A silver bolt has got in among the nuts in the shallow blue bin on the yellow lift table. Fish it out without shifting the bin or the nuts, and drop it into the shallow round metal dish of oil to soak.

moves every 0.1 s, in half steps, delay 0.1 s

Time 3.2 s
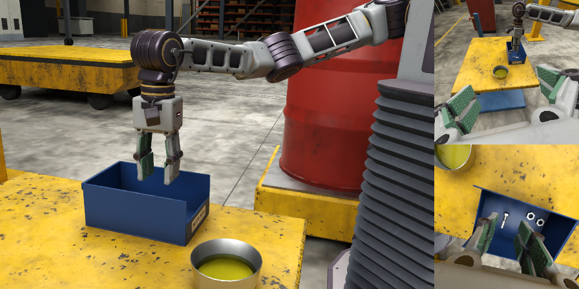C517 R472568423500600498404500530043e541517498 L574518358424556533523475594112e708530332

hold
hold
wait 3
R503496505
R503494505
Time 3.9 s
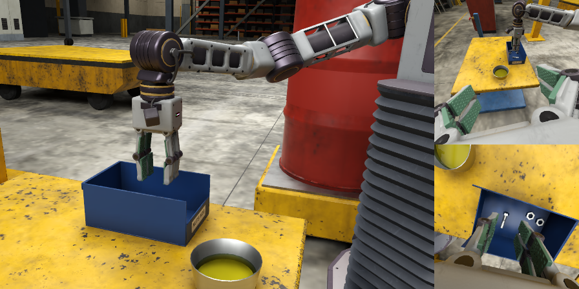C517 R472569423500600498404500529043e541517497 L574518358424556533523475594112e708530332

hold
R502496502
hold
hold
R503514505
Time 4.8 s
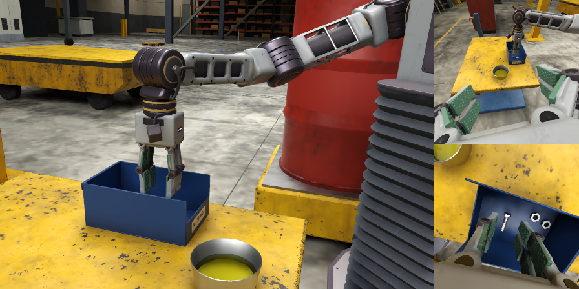C517 R473578424500600498404500530043e542520498 L574518358424556533523475594112e708530332

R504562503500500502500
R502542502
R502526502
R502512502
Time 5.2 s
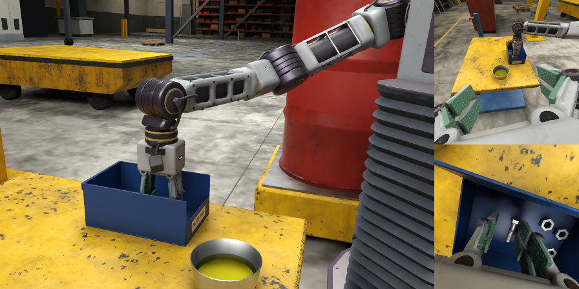C517 R473591424499600498404500530043e545525496 L574518358424556533523475594112e708530332

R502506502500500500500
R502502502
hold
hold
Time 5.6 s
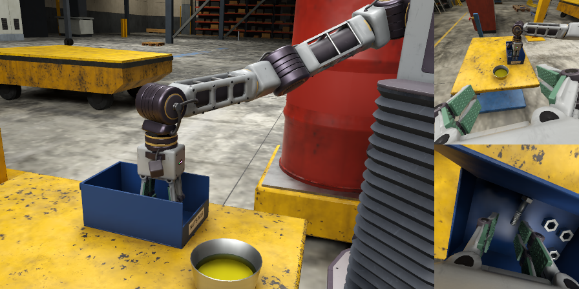C517 R473593424499600499405500530043e545525496 L574518358424556533523475594112e708530332

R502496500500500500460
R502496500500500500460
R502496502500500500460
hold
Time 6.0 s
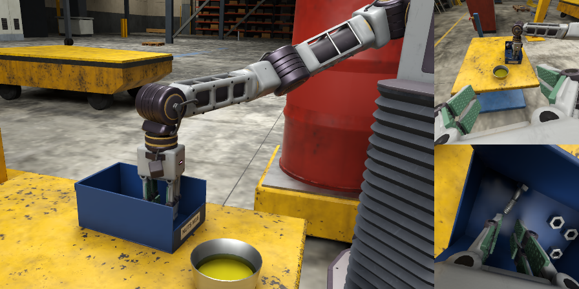C517 R473593424499600499405500530017e545525495 L574518358424556533523475594112e708530332

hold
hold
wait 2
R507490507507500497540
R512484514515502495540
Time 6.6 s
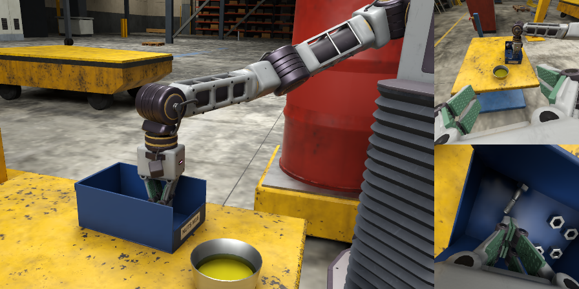C517 R473593424499600499405500530000e545525495 L574518358424556533523475594112e708530332

R513484517517502495540
R513488521517502495540
R513490521511500496540
R513494521504500499540
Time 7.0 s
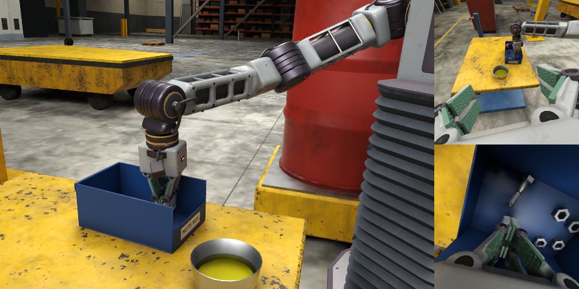C517 R476591427503599511405500531000e545522492 L574518358424556533523475594112e708530332

R511498520502500500540
R509498518500500500533
R509496516500500498500
R507498518
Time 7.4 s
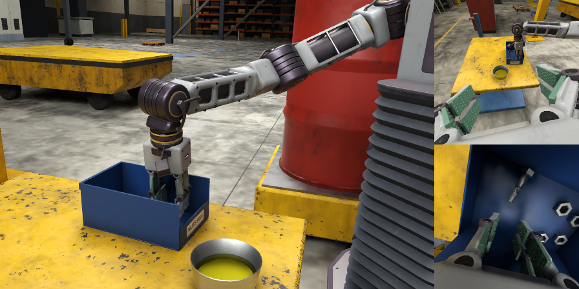C517 R478590430503599513405499531043e545525497 L574518358424556533523475594112e708530332

R506498513
R504498511
R505496507
R505496507
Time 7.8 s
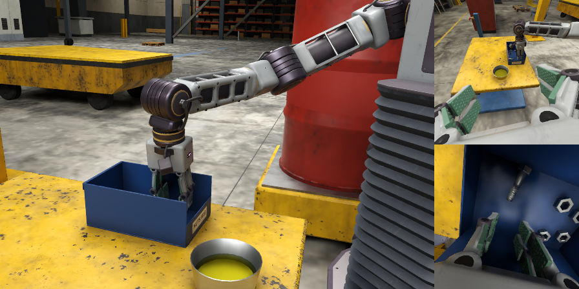C517 R479590433504599513405500531042e544526500 L574518358424556533523475594112e708530332

hold
R502496502
R499492494
R498484487498504502500
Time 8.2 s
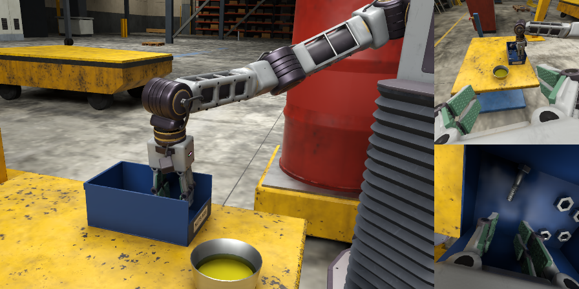C517 R479590434504599513405500531042e544526501 L574518358424556533523475594112e708530332

R501474482491512504500
R502468478487518506500
R502468476484520507500
R502472478484520507500
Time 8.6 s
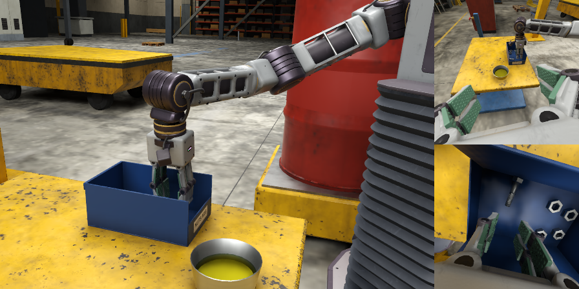C517 R479586430503600507408500538042e544526501 L574518358424556533523475594112e708530332

R501480484489516504500
R502488488493510503500
R501492494496504501500
R500496500
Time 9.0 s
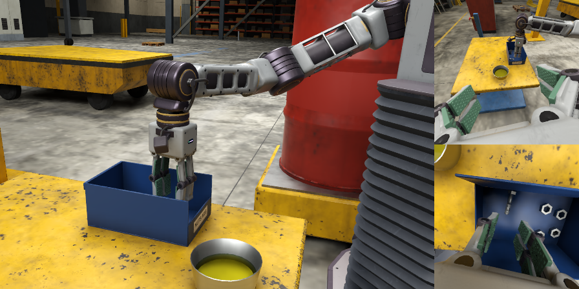C517 R479582425499600499413500549042e544527504 L574518358424556533523475594112e708530332

hold
hold
hold
R499500492
R495504481500498502500
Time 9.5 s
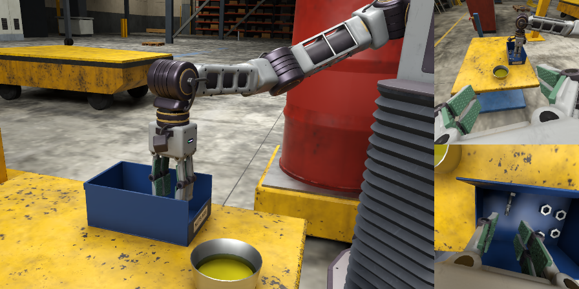C517 R479581425499600498413500549042e544527504 L574518358424556533523475594112e708530332

R493514472
R491522470498498502500
R492530476498496502500
R494534487
